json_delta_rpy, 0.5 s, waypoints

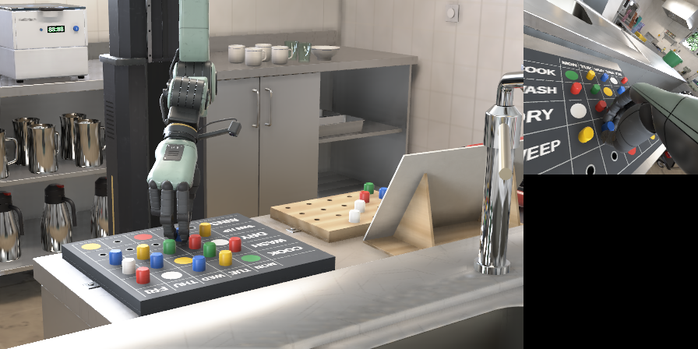R 502 -278 22, 1 -1 -100, 70 -71 1, 14, tips 19 38 148, 31 73 150, 7 71 149, -13 52 67. Camera 1855 -1032 511, -80 55 -24, 57 82 1

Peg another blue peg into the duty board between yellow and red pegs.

{"arm": {"position": {"x": -0.2, "y": 2.2, "z": 23.2}, "rotation": {"roll": 0.1, "pitch": 0.1, "yaw": 0.0}, "grip": 0.28, "thumb": {"thumb_x": 0.0, "thumb_y": -8.8, "thumb_z": -0.1}, "index": {"index_x": -0.3, "index_y": 9.0, "index_z": 0.1}, "middle": {"middle_x": 1.0, "middle_y": 11.2, "middle_z": 0.0}, "ring": {"ring_x": 0.0, "ring_y": -3.0, "ring_z": 7.0}}}
